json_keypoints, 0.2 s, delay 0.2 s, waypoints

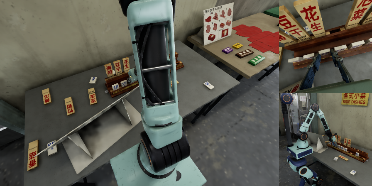R 496 -126 872, 53 1 -85, 2 -100 0, 40. Base. Camera -15 100 1460, 53 -29 -80, -48 -88 0
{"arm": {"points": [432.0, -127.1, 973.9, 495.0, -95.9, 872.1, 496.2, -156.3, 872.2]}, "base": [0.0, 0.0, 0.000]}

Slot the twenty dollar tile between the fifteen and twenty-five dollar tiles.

{"arm": {"points": [431.0, -126.8, 973.0, 494.3, -93.6, 871.1, 495.6, -160.3, 872.0]}, "base": [0.0, -0.1, 0.000]}
